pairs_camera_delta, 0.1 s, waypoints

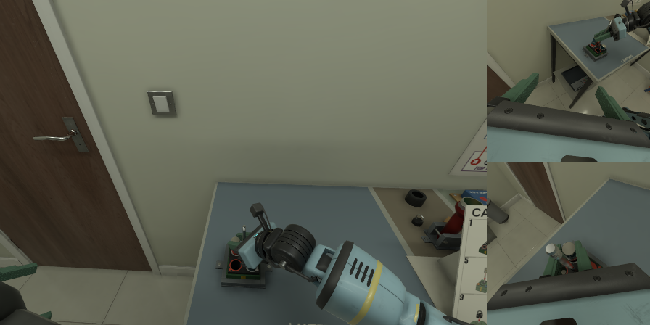R -19 215 617, -57 21 79, 67 -44 60, 24. L -379 236 408, 58 7 81, 71 44 -55, 110. Base. Camera 629, 0 -81 -58

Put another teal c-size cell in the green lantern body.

R: position x=+1 y=+2 z=+2 rotation rx=-0.1 ry=-0.2 rz=-0.2 grip=-9 | L: position x=+0 y=+0 z=+0 | base forward=+0 left=+0 turn_left=+0.0
